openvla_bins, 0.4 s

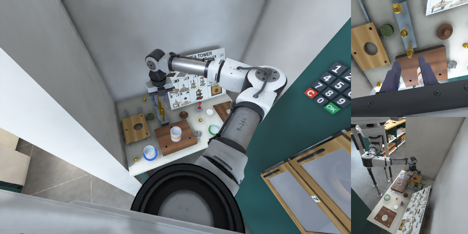R -72 -81 698, 0 59 81, 94 -27 20, 36. Base. Head 9 54. Camera 1448, 0 -59 -81

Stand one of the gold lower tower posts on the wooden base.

128 134 136 128 128 128 83 128 128 128 128 128
